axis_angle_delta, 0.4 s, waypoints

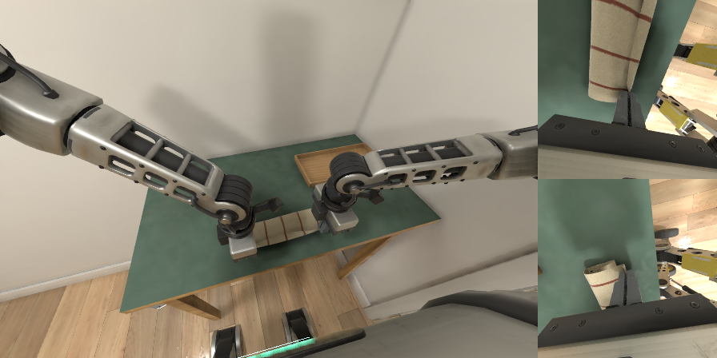R 308 -207 29, 0 0 -100, -100 -6 0, 2. L 296 6 29, 0 0 -100, -100 -6 0, 2. Base. Head -12 48. Camera 117 -16 474, 65 -14 -74, -21 -98 0

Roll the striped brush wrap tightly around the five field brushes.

right position: 0.0 0.0 0.0; gripper: 2.0
left position: 0.0 0.0 0.0; gripper: 2.0
base: 0.0 0.0 0.0
